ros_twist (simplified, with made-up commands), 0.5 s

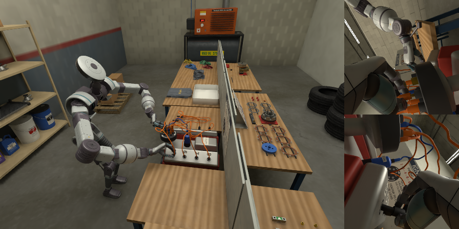R 805 -258 89, 88 -15 -44, 41 69 60, 13, tips 20 39 153, 34 72 156, 9 72 155. L 694 4 178, 95 -25 -17, 21 95 -22, 7, tips 19 -44 153, 34 -70 155, 9 -72 155. Base. Camera 1005 -1361 1148, -15 84 -52, 99 15 -4

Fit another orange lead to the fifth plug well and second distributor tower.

right_twist: {linear: {x: -0.017, y: 0.005, z: 0.003}, angular: {x: 0.02, y: 0.07, z: 0.03}}
right_gripper: {position: 0.000}
right_thumb: {thumb_x: -0.004, thumb_y: -0.014, thumb_z: 0.010}
right_index: {index_x: 0.002, index_y: 0.006, index_z: 0.005}
right_middle: {middle_x: 0.000, middle_y: 0.006, middle_z: 0.002}
left_twist: {linear: {x: -0.002, y: 0.008, z: -0.007}, angular: {x: -0.12, y: 0.01, z: 0.00}}
left_gripper: {position: 0.000}
left_thumb: {thumb_x: -0.003, thumb_y: 0.016, thumb_z: 0.010}
left_index: {index_x: 0.002, index_y: -0.008, index_z: 0.004}
left_middle: {middle_x: 0.002, middle_y: -0.008, middle_z: 0.004}
cmd_vel: {linear: {x: 0.000, y: 0.000}, angular: {z: 0.000}}
